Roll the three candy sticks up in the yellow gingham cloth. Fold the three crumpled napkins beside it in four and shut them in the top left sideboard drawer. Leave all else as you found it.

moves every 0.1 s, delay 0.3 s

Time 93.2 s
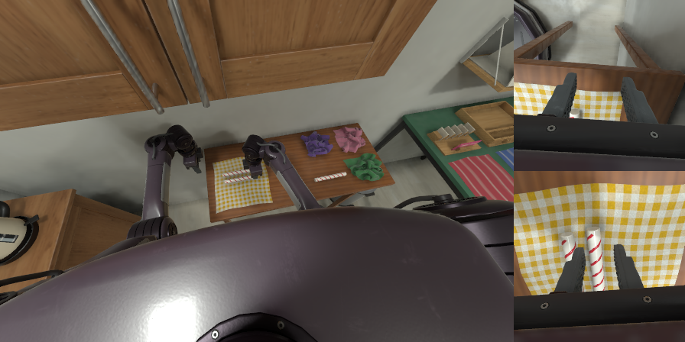C563 R498679337500600500521500402032e546621264 L432675345500600500479500598050e435615261 E488563

R549498499500500499505
R550498499
R550499500500499500503
R550499500
R549498500
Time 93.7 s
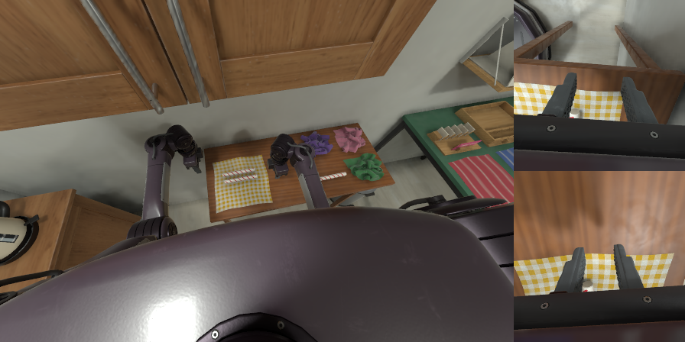C563 R527678338500600500521500402037e549623254 L432675345500600501479500598050e435615261 E488563

R547499500
R545499500
R542499499500500499503
R540499499
R537500500
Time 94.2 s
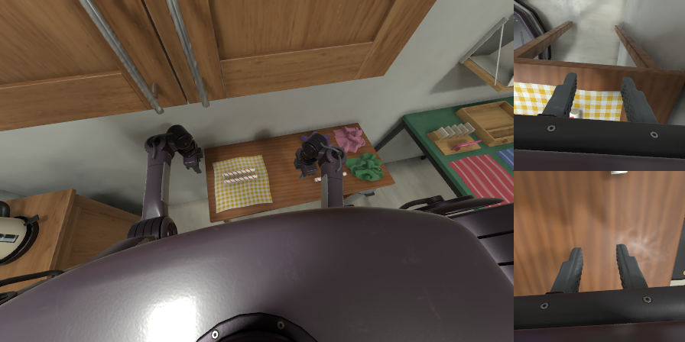C563 R554678338499600500522500402037e549623255 L432675345500600501479500598050e435615261 E488563

R535502500
R533505499
R533506499
R532508499
R529508499
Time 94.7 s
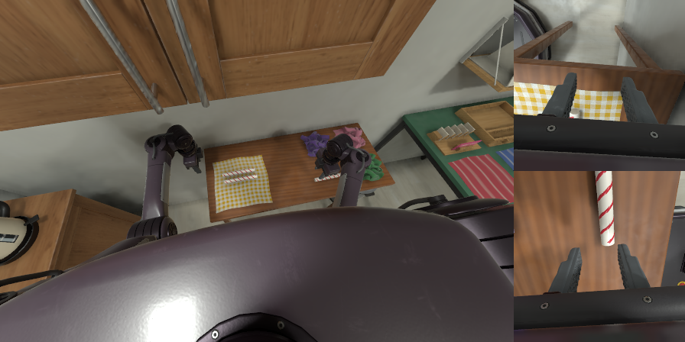C563 R573679338500600500522500402040e552623258 L432675345500600501479500598050e435615261 E488563

R518505499
hold
hold
hold
hold
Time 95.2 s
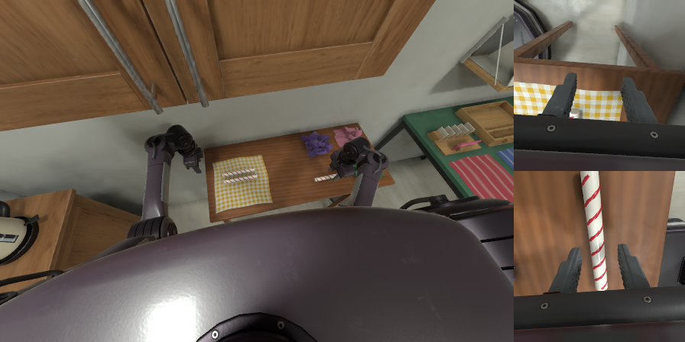C563 R588683338500600500522500402040e560622260 L432675345500600501479500598050e435615261 E488563

hold
R499499499
hold
hold
hold
R499505500
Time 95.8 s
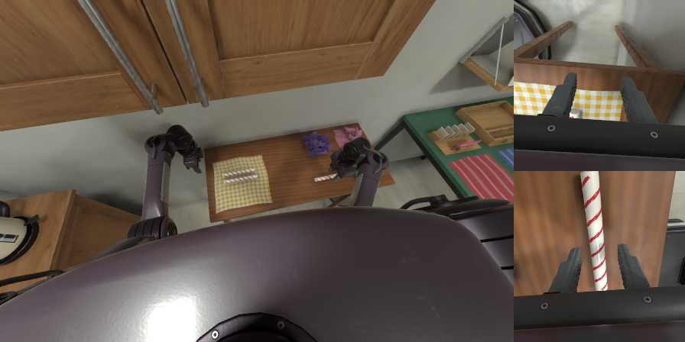C563 R588683338500600500522500402040e560622260 L432675345500600500479500598050e435615261 E488563

R499512501500500500497
R500513501
R500510500
R499508499
R499506499
R499504499500500500497
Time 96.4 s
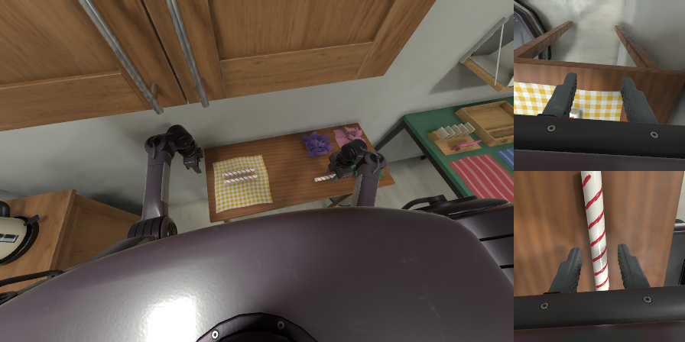C563 R588687339500600500522500402040e564622259 L432675345500600500479500598050e435615261 E488563

R499504499
hold
R500501499
hold
hold
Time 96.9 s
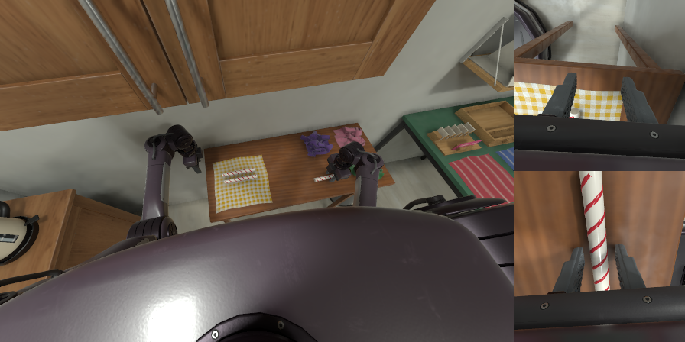C563 R588691339500600499522499402034e568621259 L432675345500600500479500598050e435615261 E488563

hold
R499499499501500500497
hold
R500499499
hold
R500499499500500500497
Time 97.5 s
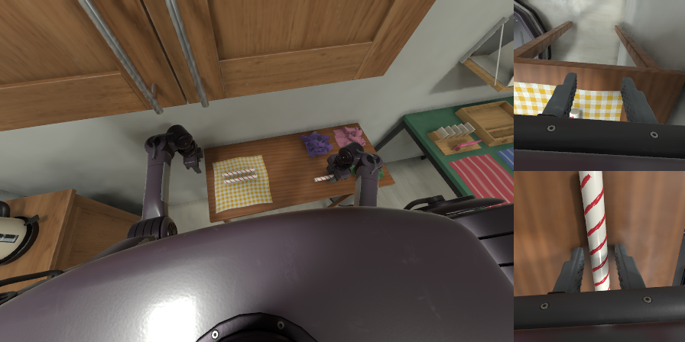C563 R588692339500600500522500402034e568621258 L432675345500600500479500598050e435615261 E488563

R499499499
R499499499500500500497
hold
R499499499500500500497
hold
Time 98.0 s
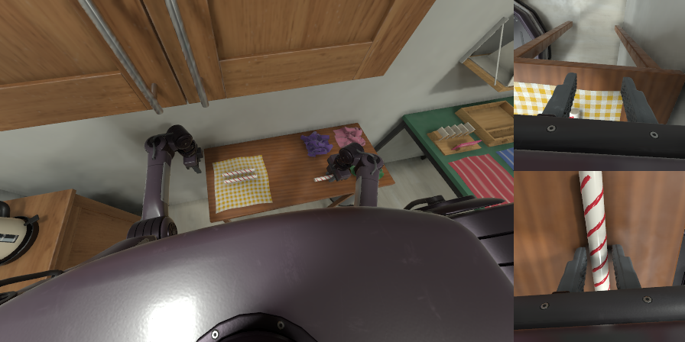C563 R588692339500600500522500402028e568621258 L432675345500600500479500598050e435615261 E488563

R500499499500500500497
hold
R500499499500500500497
hold
hold
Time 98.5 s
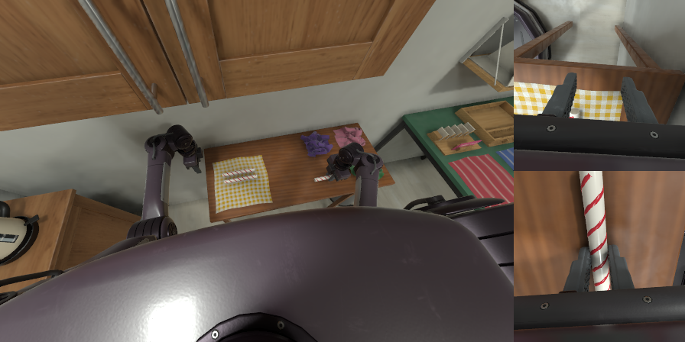C563 R588692339500600500522500402019e568621258 L432675345500600500479500598050e435615261 E488563

R499498499500500500497
hold
hold
R500499499
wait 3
R498491499
R497484499
R494483500
R492484500
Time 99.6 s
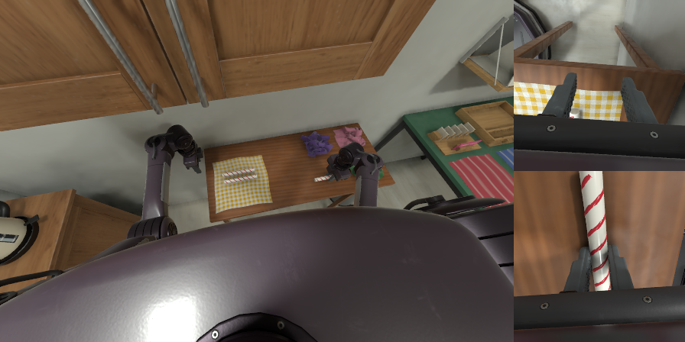C563 R588692339500600500522500402019e568621259 L432675345500600500479500598050e435615261 E488563

R491487500
R491490500
R487493500
R483495501
R477496502
